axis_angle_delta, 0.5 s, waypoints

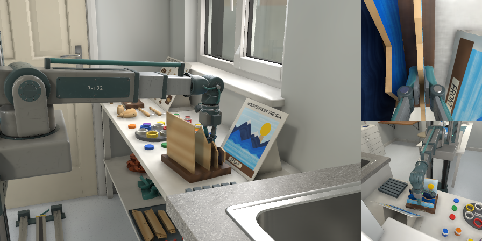R 660 105 76, 0 0 -100, 99 15 0, 5. Camera 101 -1089 562, 33 90 -28, 94 -35 0

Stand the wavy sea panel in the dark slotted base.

position: 0.0 0.0 -1.4; gripper: 0.0
